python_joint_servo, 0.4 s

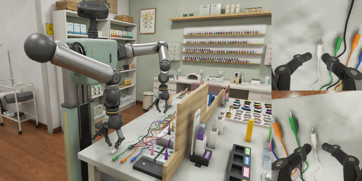R joints 104 54 -124 122 -66 -6 -25, 422 -276 889, 1 0 -100, -100 1 -1, 20, tips 0 -20 145, 23 103 129, 0 18 147, -23 102 129. L joints 105 53 -126 122 -65 -5 -25, 421 275 890, 0 0 -100, 100 0 0, 19, tips 0 19 145, 23 -102 129, 0 -17 147, -23 -98 133. Torso joints 764. Base. Camera 915 -890 1323, -51 83 -23, 85 53 1
right.servo_j([1.814, 0.946, -2.168, 2.132, -1.151, -0.097, -0.434])
right.gripper.move(0.020)
right.move_thumb(0.000, -0.020, 0.145)
right.move_index(0.023, 0.103, 0.129)
right.move_middle(0.000, 0.018, 0.147)
right.move_ring(-0.023, 0.102, 0.129)
left.servo_j([1.834, 0.932, -2.193, 2.132, -1.138, -0.085, -0.439])
left.gripper.move(0.019)
left.move_thumb(0.000, 0.019, 0.145)
left.move_index(0.023, -0.102, 0.129)
left.move_middle(0.000, -0.017, 0.147)
left.move_ring(-0.023, -0.098, 0.133)
torso.move(0.764)
base.move(0.000, 0.000, 0.000)

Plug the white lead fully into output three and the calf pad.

right.servo_j([1.758, 0.931, -2.187, 2.092, -1.104, -0.134, -0.468])
left.servo_j([1.719, 0.930, -2.131, 2.094, -1.138, -0.142, -0.455])
left.move_thumb(0.000, 0.020, 0.145)
left.move_index(0.023, -0.102, 0.130)
left.move_middle(0.000, -0.018, 0.146)
left.move_ring(-0.023, -0.102, 0.130)
torso.move(0.766)
